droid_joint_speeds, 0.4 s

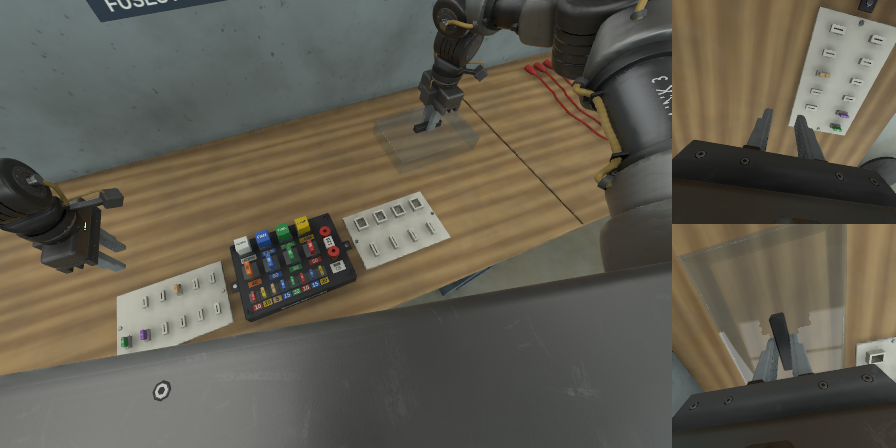R joints 98 24 -123 54 -69 23 19, 658 -355 93, 0 -1 -100, -98 -22 0, 17. L joints 116 59 -129 133 -69 -1 -100, 376 379 116, 0 0 -100, -98 -19 0, 32. Torso joints 743. Base. Camera 116 -11 601, 47 -8 -88, -16 -99 0

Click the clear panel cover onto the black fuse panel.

[0.14, 0.12, 0.28, 1.06, -0.09, -0.36, 0.85, 1.00, -0.01, 0.00, 0.00, -0.01, 0.01, -0.01, -0.01, 0.71, 0.004, 0.000, 0.000, 0.000]
